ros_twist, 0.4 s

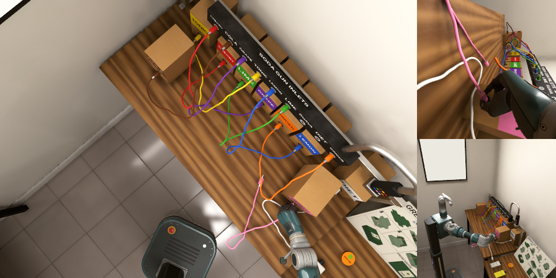R 564 -295 56, 64 -18 -75, 28 96 0, 6, tips 14 32 124, 15 62 126, 7 45 63, -10 43 55, -22 42 50. Base. Camera 569 88 1338, 8 3 -100, 43 -90 1

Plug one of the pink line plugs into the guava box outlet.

twist: {linear: {x: -0.063, y: 0.017, z: -0.003}, angular: {x: 0.00, y: 0.00, z: 0.00}}
gripper: {position: 0.011}
thumb: {thumb_x: 0.000, thumb_y: -0.012, thumb_z: 0.000}
index: {index_x: 0.000, index_y: 0.007, index_z: 0.000}
middle: {middle_x: 0.000, middle_y: 0.000, middle_z: 0.000}
ring: {ring_x: 0.000, ring_y: 0.000, ring_z: 0.000}
little: {little_x: 0.000, little_y: 0.000, little_z: 0.000}
cmd_vel: {linear: {x: 0.000, y: 0.000}, angular: {z: 0.000}}
